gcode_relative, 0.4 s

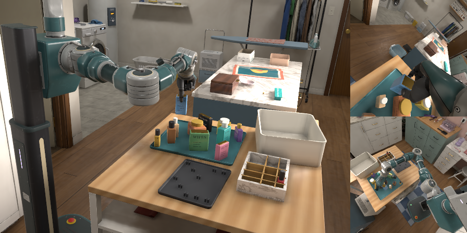R 397 -372 170, 3 1 -100, 86 50 3, 18, tips 15 23 124, 15 69 125, 6 44 65, -9 41 57, -21 40 52. Base. Camera -724 -1141 618, 76 54 -37, 59 -80 4

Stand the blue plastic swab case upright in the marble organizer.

G91 G1 X-27.3 Y-94.9 Z14.3 A0.3 B0.2 C-21.0 S3.5
M100 (middle) 0.0 1.0 -1.5
M100 (ring) -0.9 0.7 -0.3
M100 (little) -0.4 1.0 -0.8
